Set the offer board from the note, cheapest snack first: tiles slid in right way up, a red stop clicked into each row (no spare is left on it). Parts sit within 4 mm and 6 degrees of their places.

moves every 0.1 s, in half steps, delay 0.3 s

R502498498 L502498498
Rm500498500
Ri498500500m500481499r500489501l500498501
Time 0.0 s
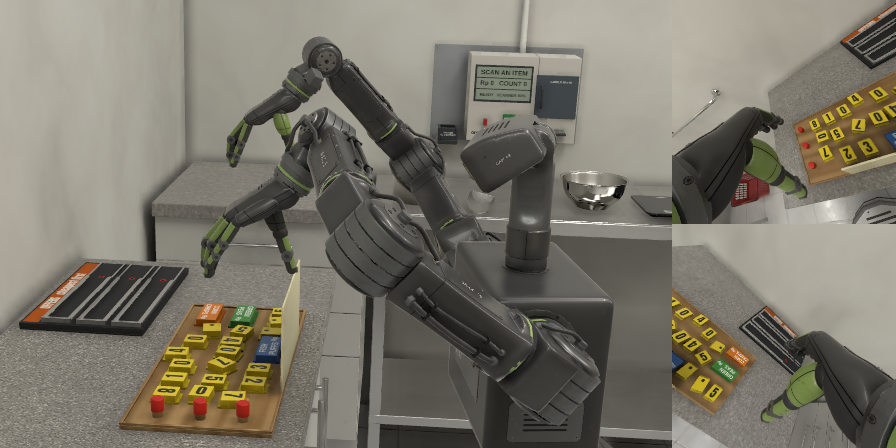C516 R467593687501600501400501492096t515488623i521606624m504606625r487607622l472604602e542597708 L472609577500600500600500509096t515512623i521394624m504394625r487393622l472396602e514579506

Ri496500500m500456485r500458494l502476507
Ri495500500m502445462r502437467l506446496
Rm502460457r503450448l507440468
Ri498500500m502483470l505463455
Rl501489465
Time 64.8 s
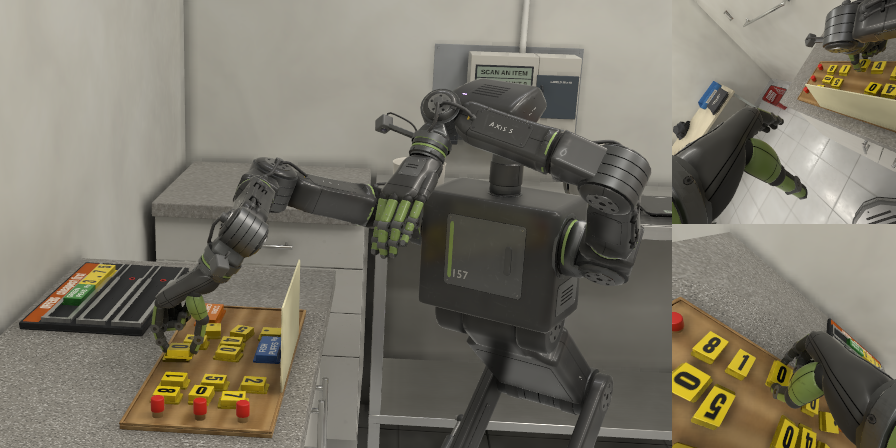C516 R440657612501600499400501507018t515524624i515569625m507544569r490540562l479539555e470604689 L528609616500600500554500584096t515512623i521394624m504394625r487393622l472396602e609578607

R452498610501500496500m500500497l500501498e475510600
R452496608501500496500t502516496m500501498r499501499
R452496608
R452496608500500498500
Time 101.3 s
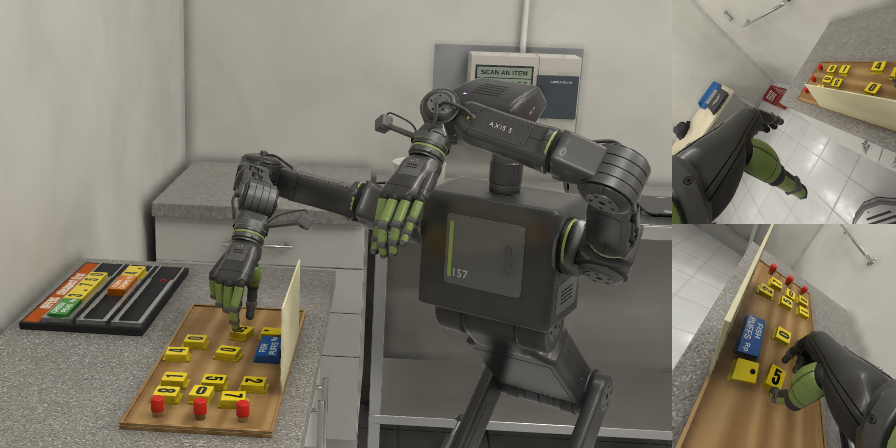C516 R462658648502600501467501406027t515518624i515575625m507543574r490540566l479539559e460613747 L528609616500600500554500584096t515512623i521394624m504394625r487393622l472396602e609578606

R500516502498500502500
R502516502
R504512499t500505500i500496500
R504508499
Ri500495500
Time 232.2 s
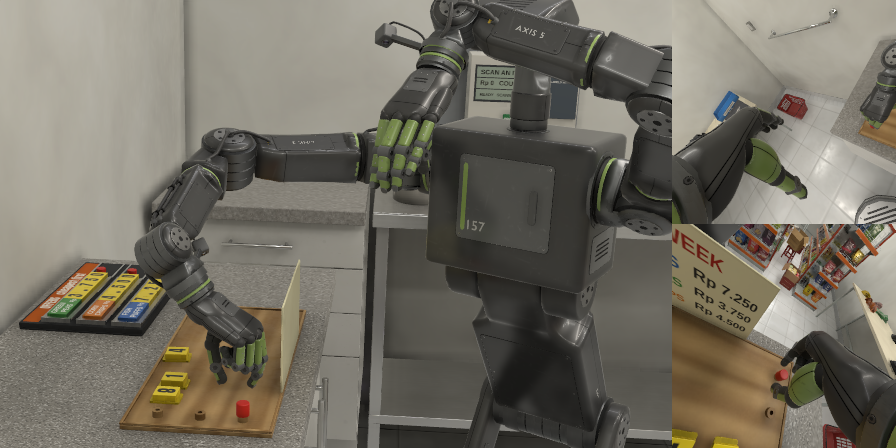C516 R469653572500600503599500484018t515524624i515569625m507543574r490540566l479539560e457583641 L524567553500600500554500584096t515512623i521394624m504394625r487393622l472396602e606537544

R500502500500500502500
hold
hold
R504498501
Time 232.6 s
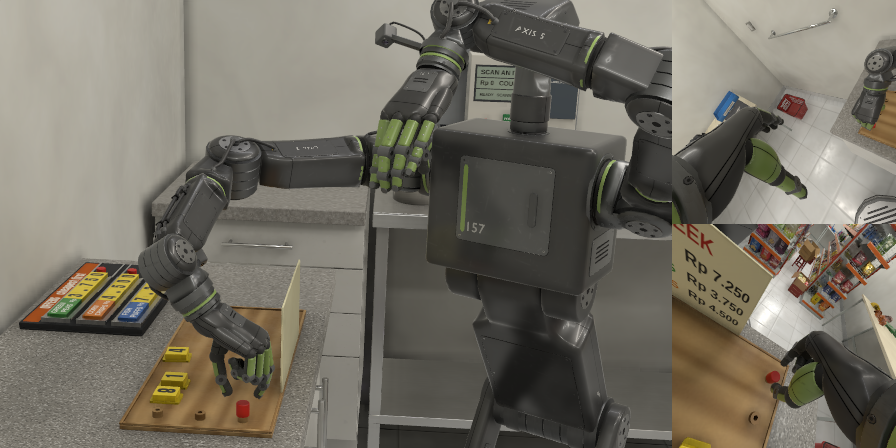C516 R471654568500600503600500493018t515524624i515569625m507543574r490540566l479539560e459584635 L524567554500600500554500584096t515512623i521394624m504394625r487393622l472396602e606537544

hold
hold
hold
hold
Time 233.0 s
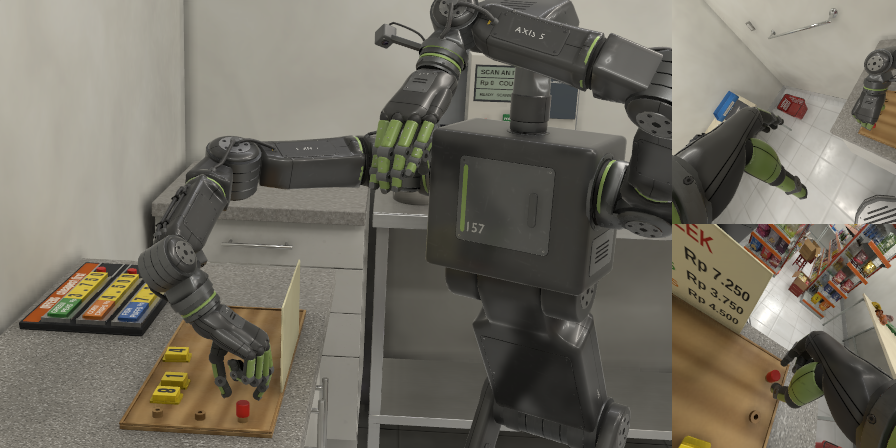C516 R471655568500600503600501492018t515524624i515569625m507543574r490540566l479539560e459584635 L524567554500600500554500584096t515512623i521394624m504394625r487393622l472396602e606537544

hold
hold
R505498503
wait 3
R502508502
R503518504500500498500
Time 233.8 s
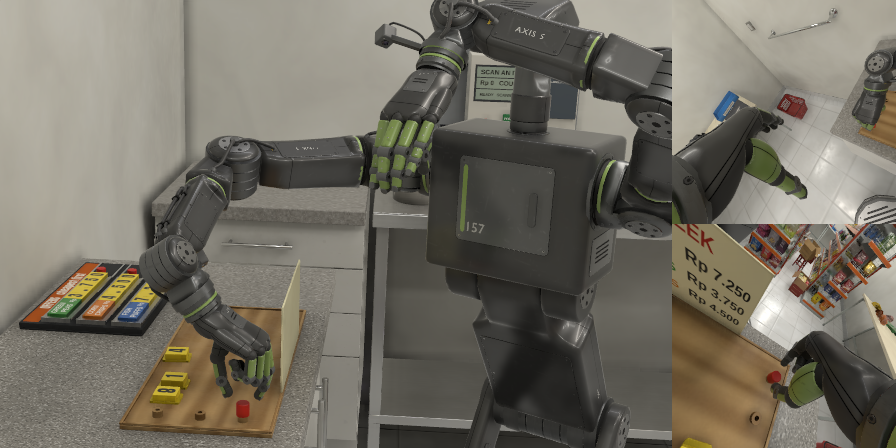C516 R471655569500600503600501492018t515524624i515569625m507543574r490540566l479539560e459584635 L524567554500600500554500584096t515512623i521394624m504394625r487393622l472396602e606537544

R503520504
R502514502t500504500i500496500
R504508501
R504502501i500495500
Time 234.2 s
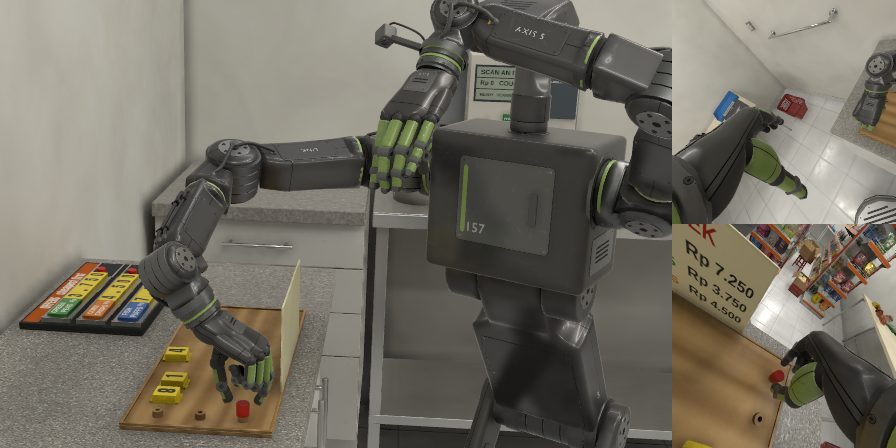C516 R471658569501600503600500492018t515524624i515569625m507543574r490540566l479539560e459586635 L524567554500600500554500584096t515512623i521394624m504394625r487393622l472396602e606537544

Rt500503500i500495500
Rt500503500i500495500
R502492502i501495500
R502486502t500503500i501495500
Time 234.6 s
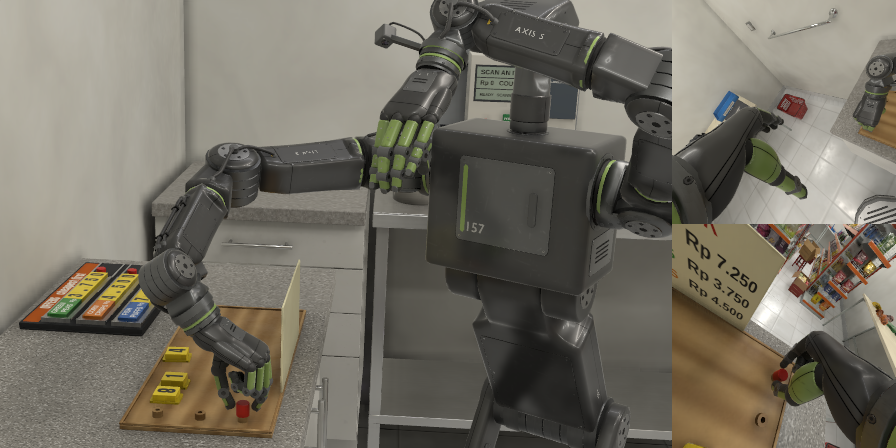C516 R471660569501600503600500492012t515528624i515565625m507543574r490540566l479539560e459587635 L524567554500600500554500584096t515512623i521394624m504394625r487393622l472396602e606537544

R502478502t500499500i500499500
R502474502t500503499i500496498m500500499r500500499l500500499
R502470502t501508498i501492497m500500497r500500497l500500497
R499470508498504500500t501510497i501491497e496482511
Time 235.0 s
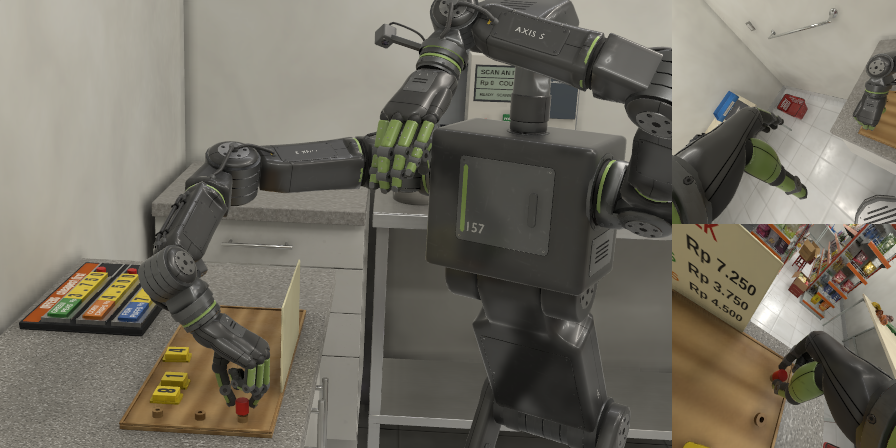C516 R471658569501600503600500492008t515529624i516561626m506543574r490540566l479539560e459587635 L524567554500600500554500584096t515512623i521394624m504394625r487393622l472396602e606537544

R493476528500516500500t501510498m500500497r500500497l501500497e488478539
R484484549500530500500m500500497r500500497
R473490578500546500500i502491497m500500497l501501498
R464492598500558500500t501510497m500500497r500500497l500500498
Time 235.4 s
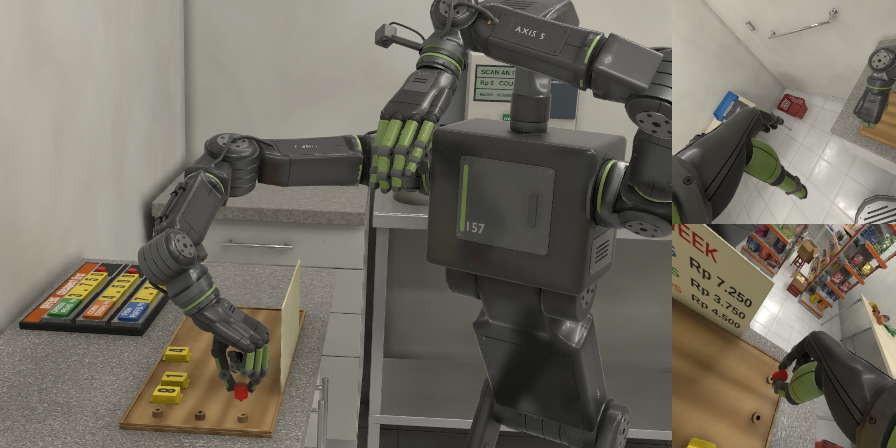C516 R471653570500600502600500491006t515530624i516559625m507543572r490540564l479539557e458584638 L524567554500600500554500584096t515512623i521394624m504394625r487393622l472396602e606537544

R462498610500564500500m500500497l500500498e496496655
R463498614500568500500i501490497m500500497r500501497l500500498
R461496612500570500500m500500497l500501498
R461498614502568500500
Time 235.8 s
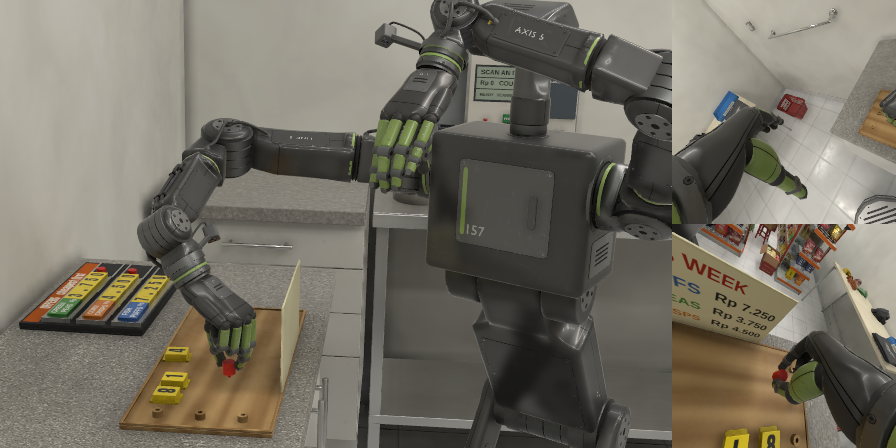C516 R463651589501600502589500454006t515531624i516559625m507544568r490540560l479540554e454581662 L524567554500600500554500584096t515512623i521394624m504394625r487393622l472396602e606538544

R461496614500568500500m500501498r500501498l500501499
R459498615500570500500
R459498615502570500500e587542613
R459498615502568500500m500500499r499502499l500501499e592540598
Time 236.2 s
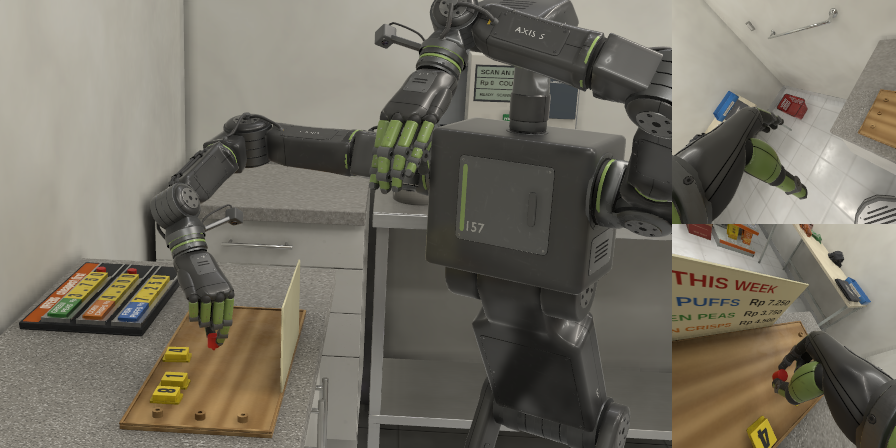C516 R454650614502600501553500415006t515531624i516559625m507544565r490541558l479541552e460584697 L524567554500600500554500584096t515512623i521394624m504394625r487393622l472396602e606537544

R459498615502568500500e591530580
R459498615502570500500e589520566
R459498615500570502500
R459498615500568502500
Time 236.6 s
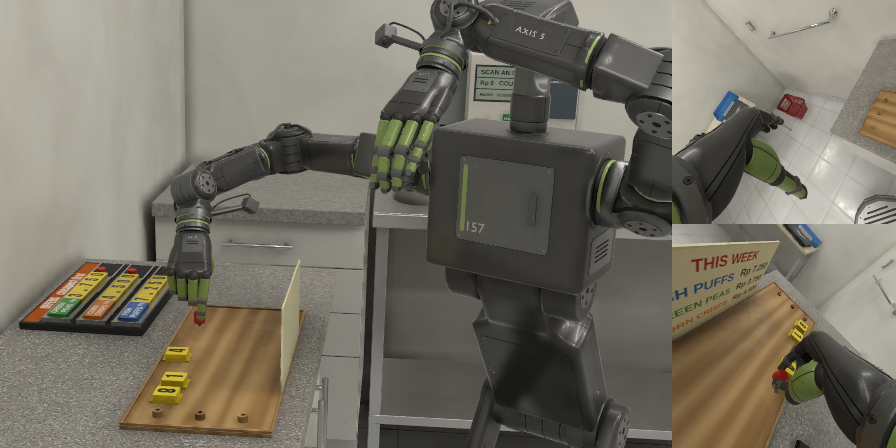C516 R446650636502600500509500400006t515531624i516559625m507545563r490542556l478541551e479593722 L524567554500600500554500584096t515512623i521394624m504394625r487393622l472396602e606538544

R459496613502568500500
R459496613502568500500e557498525
R459498613500568500500e552504519
R457498613500570500500e541496515
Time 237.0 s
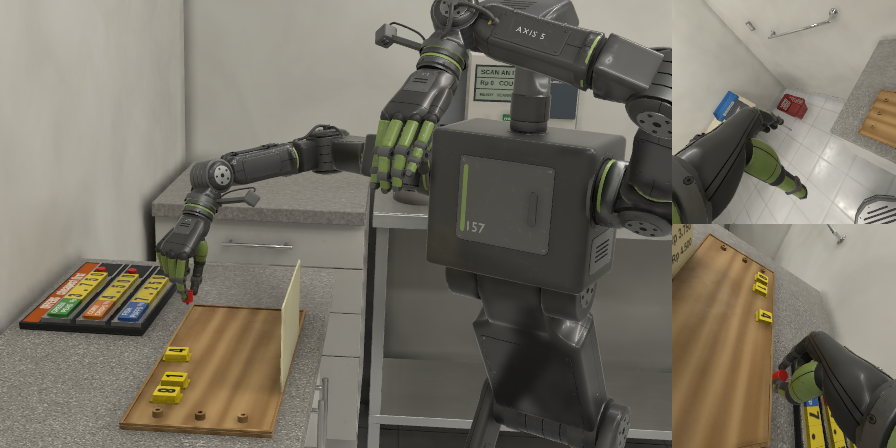C516 R436650661501600500457500410006t515531624i516559625m507545563r490543556l478542551e498596735 L524567554500600500554500584096t515512623i521394624m504394625r487393622l472396602e606538544

R457498613502570500500e526492510
R457498613502568500500e515494505
R460502608502566502500e509500503
R463506600502562502500
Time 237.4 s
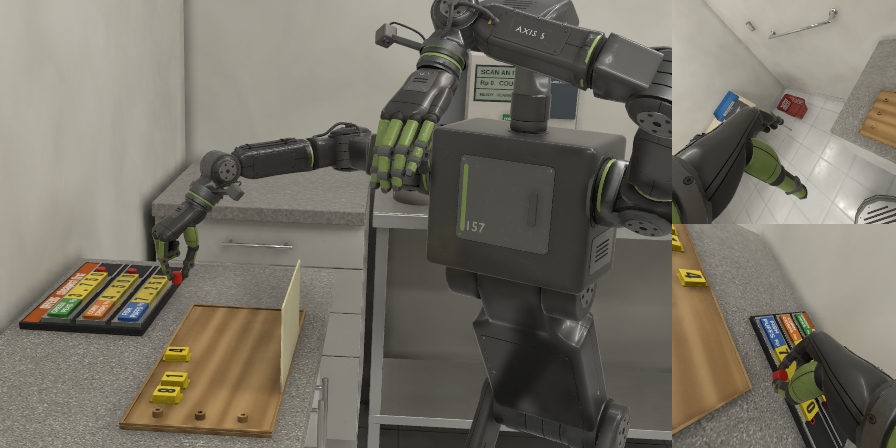C516 R424650690501600499413501450006t515531624i516559625m507545563r490543556l478542551e509595740 L524567554500600500554500584096t515512623i521394624m504394625r487393622l472396602e606537544

R471510576502548500500
R479512552500532500500
R488514526500518500500
R497512509502508500500
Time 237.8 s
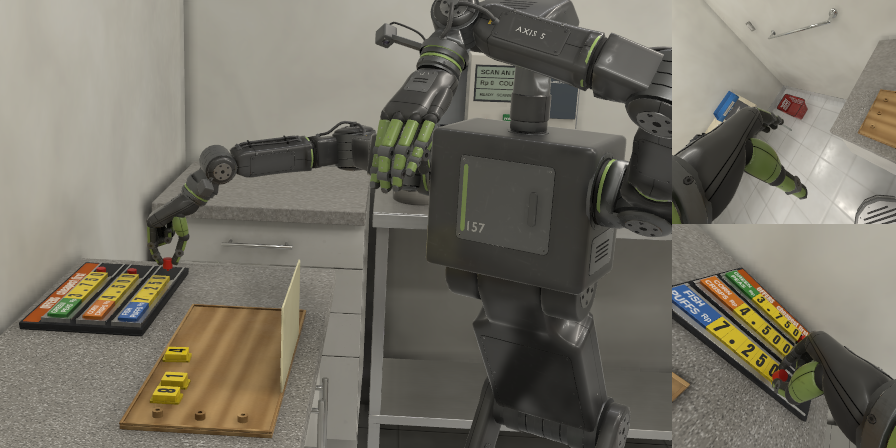C516 R415651713500600499400500496006t515531624i516559625m507545563r490543556l478542551e512595740 L524567554500600500554500584096t515512623i521394624m504394625r487393622l472396602e606538544

R500508500
R502504498
R502502498
hold
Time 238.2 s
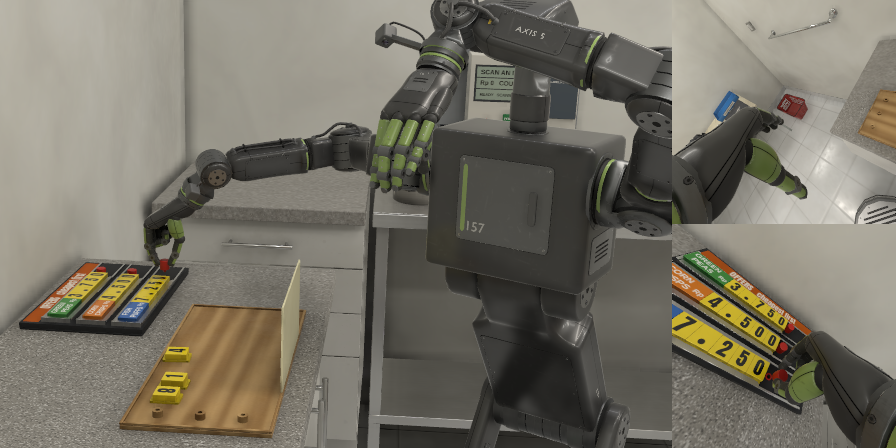C516 R413654719501600499400501508006t515531624i516559625m507545563r490543556l478542551e510595740 L524567554500600500554500584096t515512623i521394624m504394625r487393622l472396602e606538544

hold
hold
hold
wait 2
R502498498
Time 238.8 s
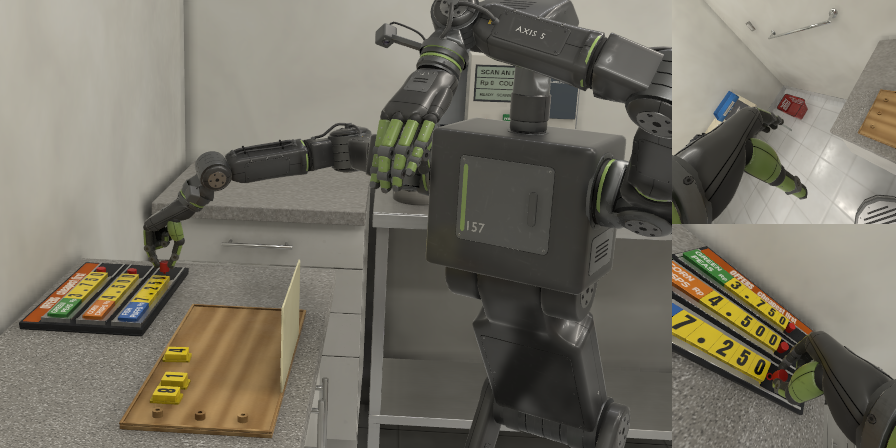C516 R413655719501600500400501508006t515531624i516559625m507545563r490543556l478542551e510596740 L524567554500600500554500584096t515512623i521394624m504394625r487393622l472396602e606538544

R501498496
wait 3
R500502500
R498508498498500502500
R499508496
R501504494
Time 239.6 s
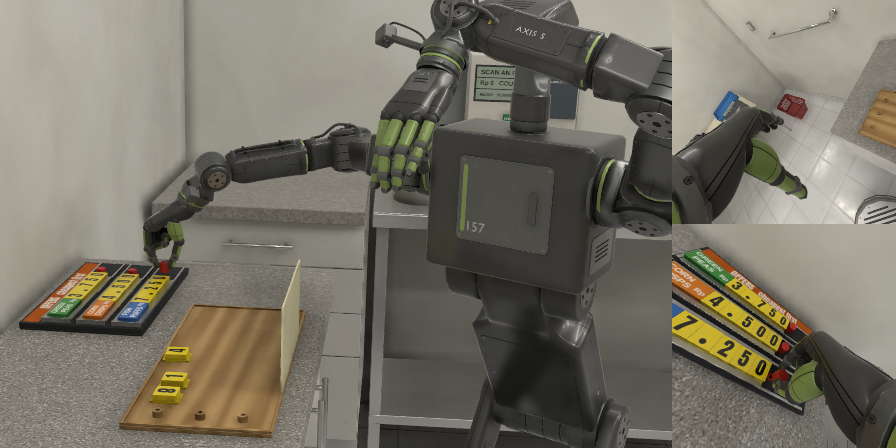C516 R413655718501600500400501508006t515531624i516559625m507545563r490543556l478542551e509596740 L524567554500600500554500584096t515512623i521394624m504394625r487393622l472396602e606538544

R501502494
R501500496
R502502498
R502502498
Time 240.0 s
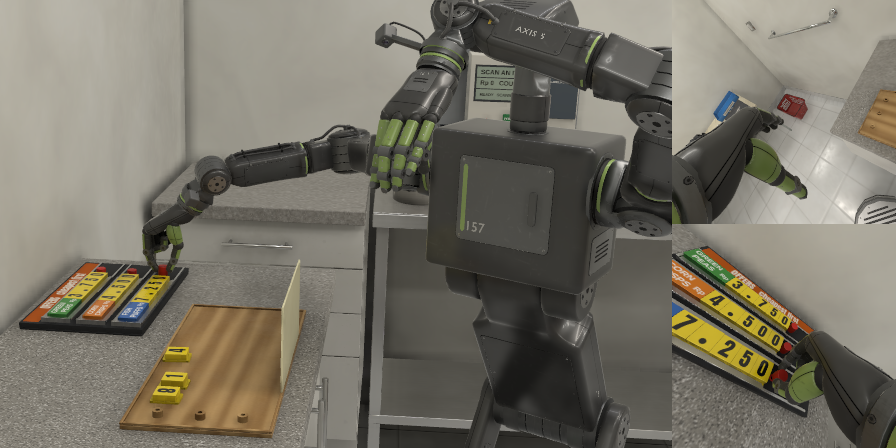C516 R412657718500600499400500508006t515531624i516559625m507545563r490543556l478542551e509597740 L524567554500600500554500584096t515512623i521394624m504394625r487393622l472396602e606538544

R502502498
R502504500
hold
R502500500
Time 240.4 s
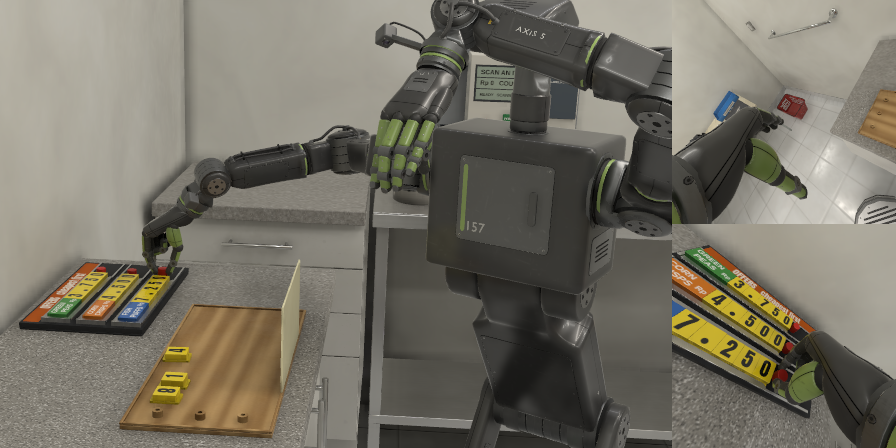C516 R412658717500600499400500508006t515531624i516559625m507545563r490543556l478542551e509597739 L524567554500600500554500584096t515512623i521394624m504394625r487393622l472396602e606538544

R502500498
hold
hold
hold
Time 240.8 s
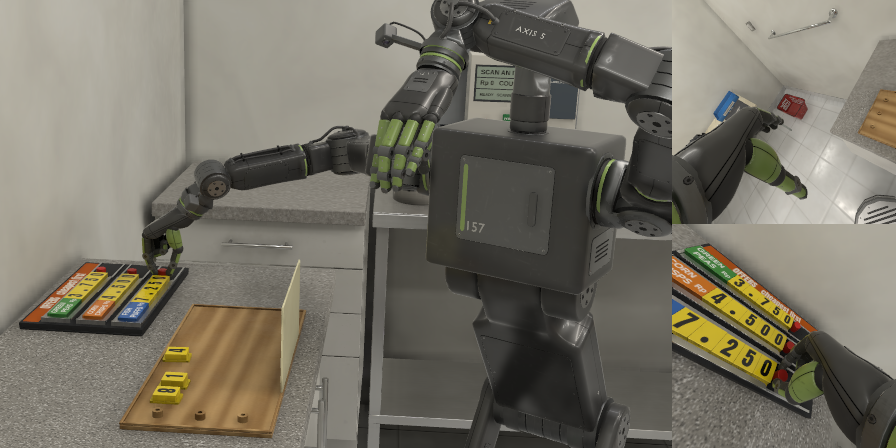C516 R412659717500600499400500508006t515531624i516559625m507545563r490543556l478542551e509597739 L524567554500600500554500584096t515512623i521394624m504394625r487393622l472396602e606538544

R502498500t503520493i503481492m500500501r500500501l501499501
R502500500t505533485i506469484
R502506500t506538481i508464479
R504512499t505538481i508464479
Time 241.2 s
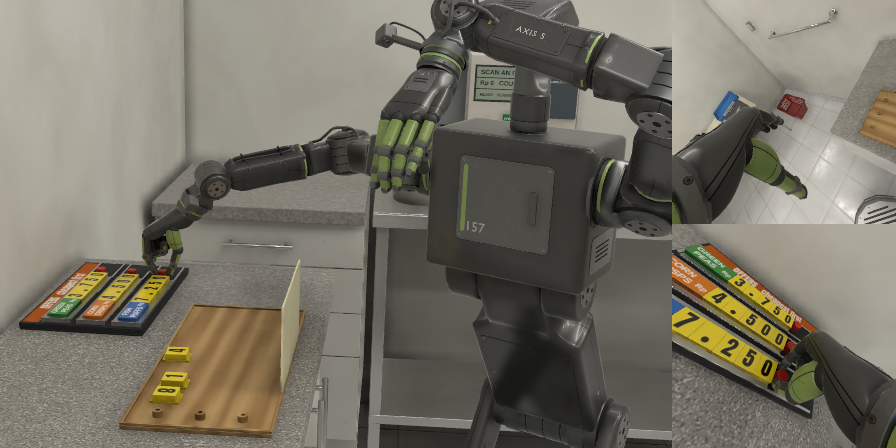C516 R412659717500600499400500508006t515531624i516559625m507545563r490543556l478542551e509597739 L524567554500600500554500584096t515512623i521394624m504394625r487393622l472396602e606538544

R504516499m500500499r500500499l500501499
R504520501e500512498
R504522501e500512498
R505522503e498506498
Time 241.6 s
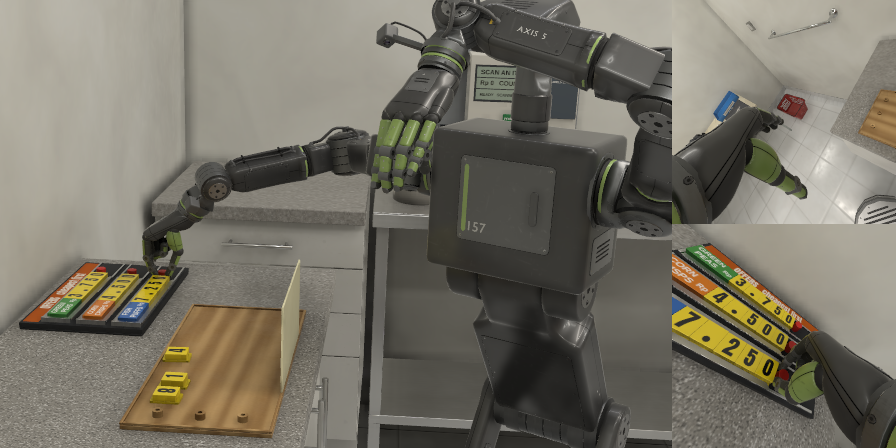C516 R412660717499600499400499508003t516533623i516558625m507545564r490543557l478541552e509597739 L525567554500600500554500584096t515512623i521394624m504394625r487393622l472396602e606537544

Re498506498
hold
hold
R503512504
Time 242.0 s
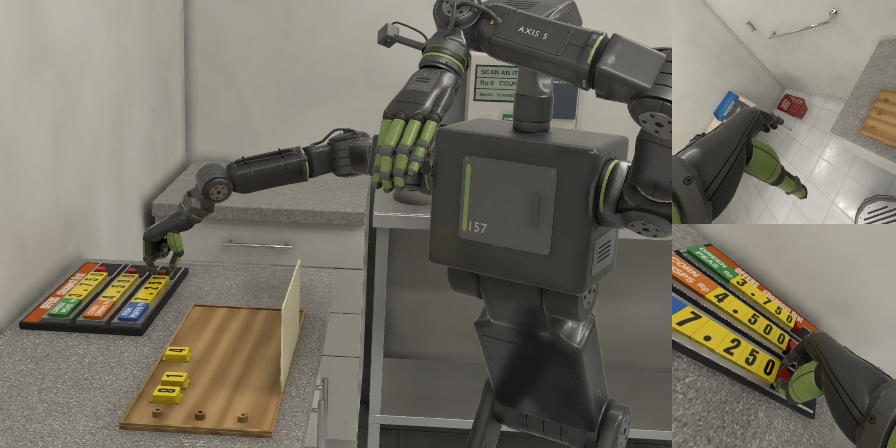C516 R413660717498600499400498508003t515533623i516558625m507545563r490543556l478542551e509598739 L525567554500600500554500584096t515512623i521394624m504394625r487393622l472396602e606537544

R501504504t504528488i506471486
R501500504t501510497i502489496
R500496502t500499500i500501500
R500496502t500498500i500503500
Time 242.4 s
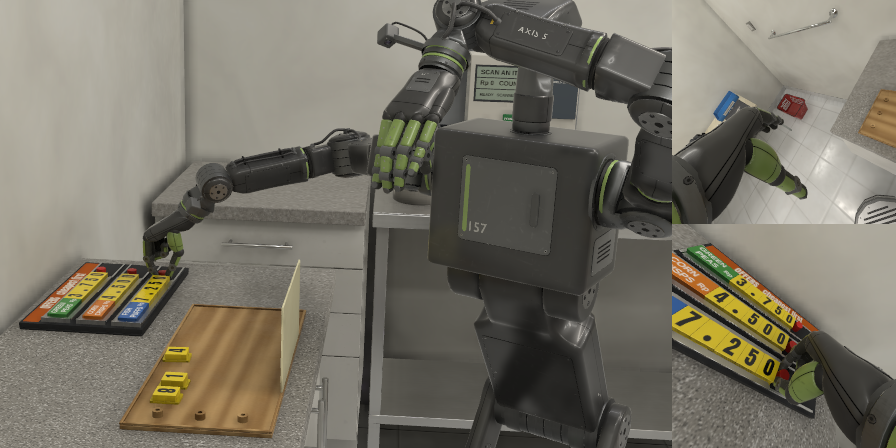C516 R413660717499600499400499508003t515533623i516558625m507545563r490543556l478542551e509598739 L525567554500600500554500584096t515512623i521394624m504394625r487393622l472396602e606538544

R502494502t499497499i499505500
Rt499494500i499510500m500501504r500500503l500498503
Rt499494500i499508500m500499504r500499504l500499503
Rt500497501m499499508r500498507l501498505
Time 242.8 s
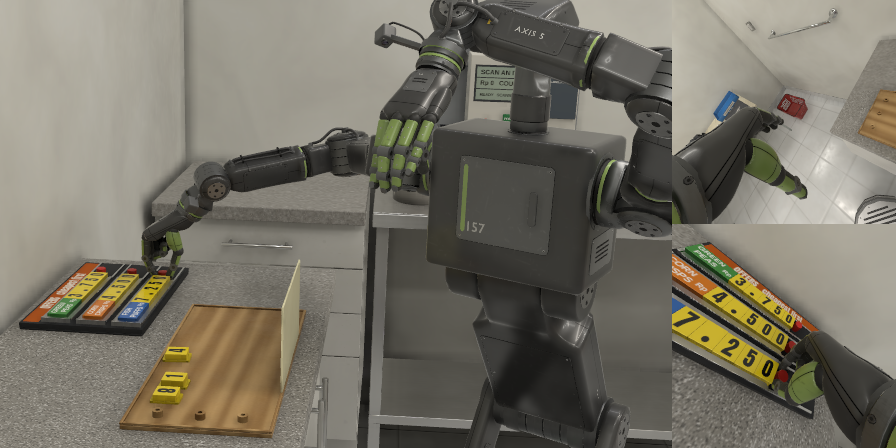C516 R412660717500600499400500508009t516529624i516561625m507545563r490543556l478542551e509598739 L524567554500600500554500584096t515512623i521394624m504394625r487393622l472396602e606538544

Rm499500506r500499504l501499503
Rt500500501i500501501m500500506r500501504l500500502
R502494498r500500502l500500502
R502486498m500500502r500500502
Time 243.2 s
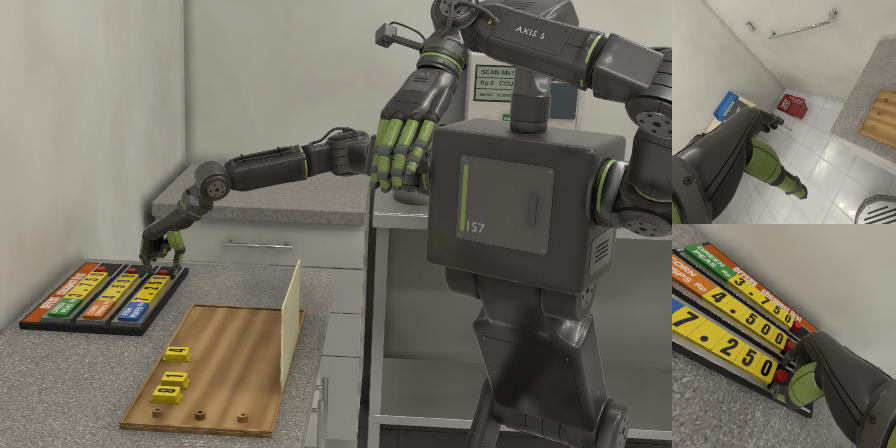C516 R412659717500600499400500508018t515524624i515569625m506543569r490541562l478540555e509598739 L524567554500600500554500584096t515512623i521394624m504394625r487393622l472396602e606538544

R502472498l500500502
R504456497t500495500i500504500m500500501r500499501
R510438486t500485500i500515500m500500501r500499501e505486503
R519428470r500499501e509484505
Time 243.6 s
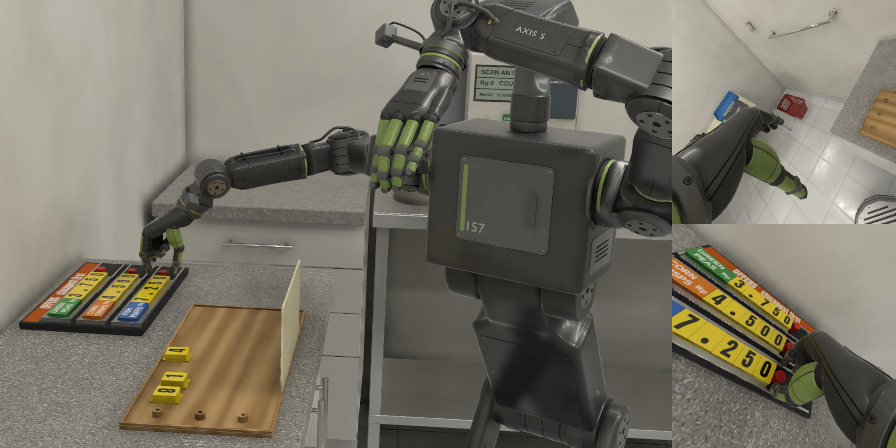C516 R412658717500600499400500508019t515523625i515570626m506544573r490541564l478540558e509597739 L524567554500600500554500584096t515512623i521394624m504394625r487393622l472396602e606538544

R530424450i500509499l501499501e505480503
R541422432e505478503
R547422421e498480500
R549426418e491486497
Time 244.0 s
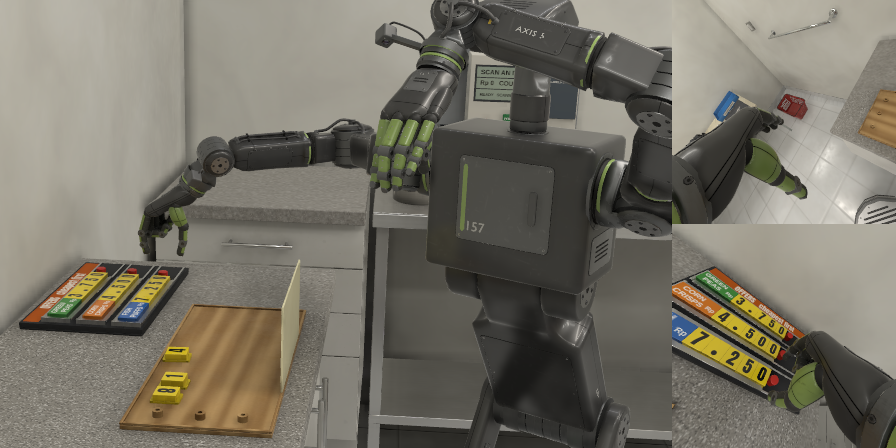C516 R414646714499600499400500508036t515512625i515583626m506544574r490540566l478540559e511594740 L524567554500600500554500584096t515512623i521394624m504394625r487393622l472396602e606538544

R542436428
R532450442
R520470464
R511484482
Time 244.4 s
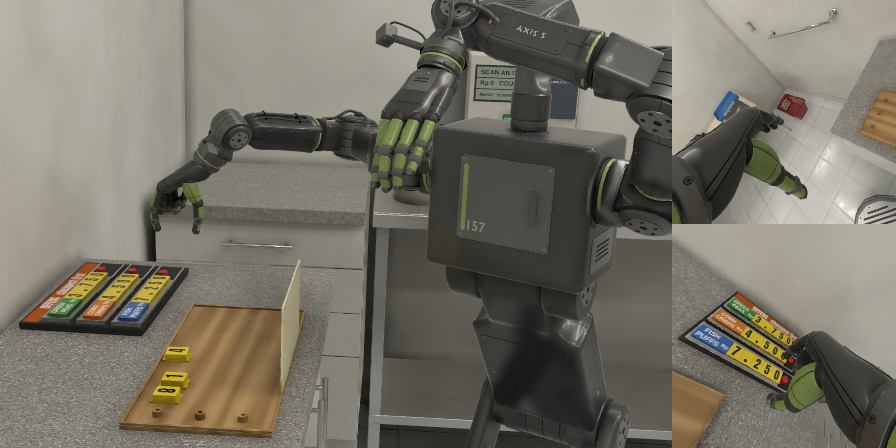C516 R424630698499600499400499508041t515508625i515585625m506544574r490540566l479539559e511590741 L524567554500600500554500584096t515512623i521394624m504394625r487393622l472396602e606537544

R505492493
R504496497
hold
hold
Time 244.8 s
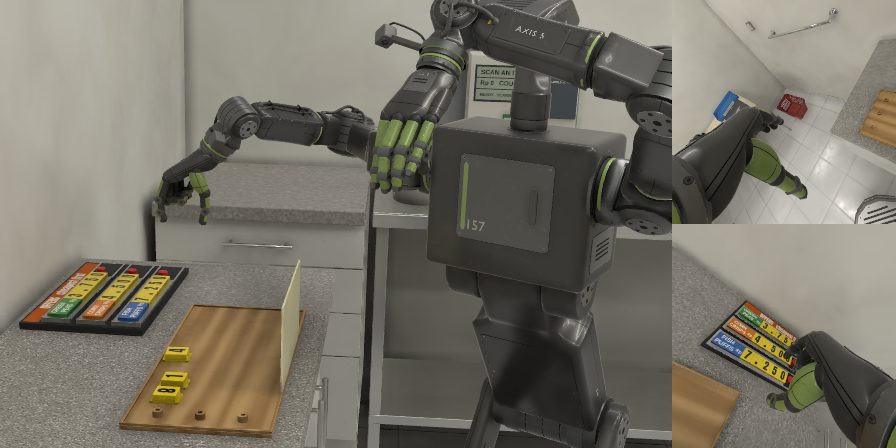C516 R429622689499600499400500508041t515508625i515585625m506544574r490540566l479539559e509588740 L524567554500600500554500584096t515512623i521394624m504394625r487393622l472396602e606537544

hold
hold
hold
hold
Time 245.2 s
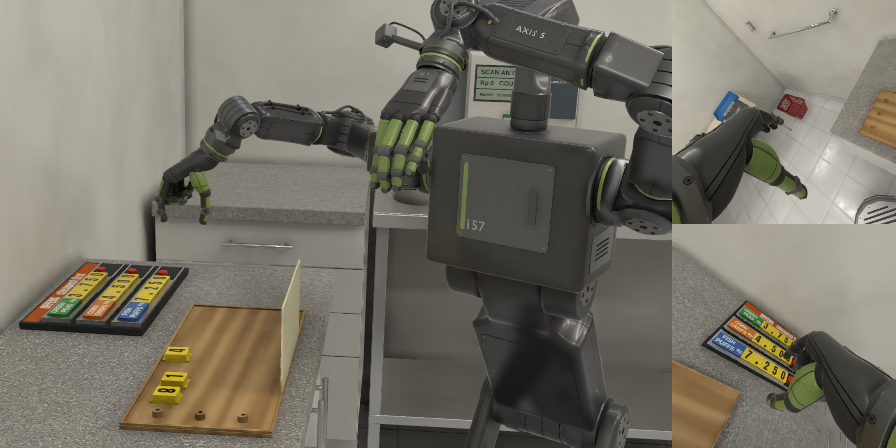C516 R429622689500600499400500508041t515508625i515585625m506544574r490540566l479539559e509587740 L524567554500600500554500584096t515512623i521394624m504394625r487393622l472396602e606537544

hold
hold
hold
hold
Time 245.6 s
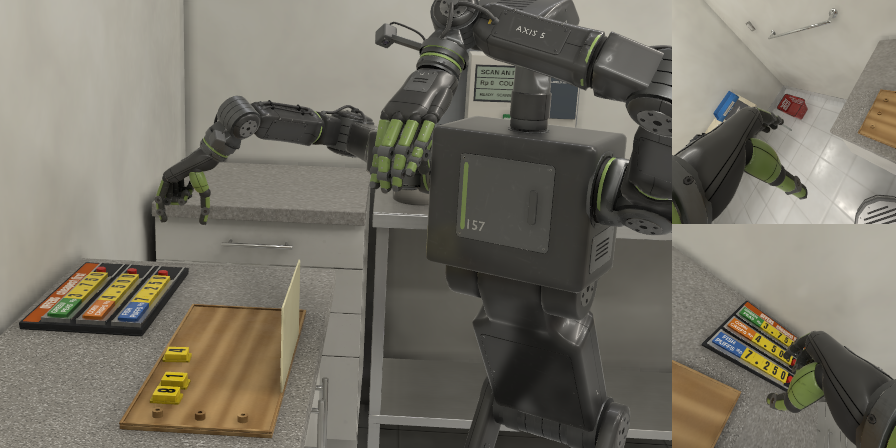C516 R429622689500600499400500508041t515508625i515585625m506544574r490540566l479539559e509587740 L524567554500600500554500584096t515512623i521394624m504394625r487393622l472396602e606537544

done
